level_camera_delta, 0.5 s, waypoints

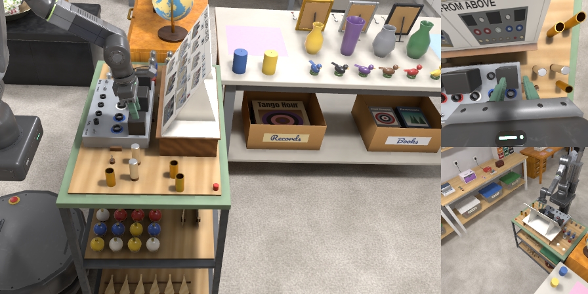R -212 904 1125, 18 98 1, 5 0 -100, 37. Base. Camera 1068, 5 68 73, 100 -7 0

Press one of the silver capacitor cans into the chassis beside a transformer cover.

R507520363498500519500 B500500500
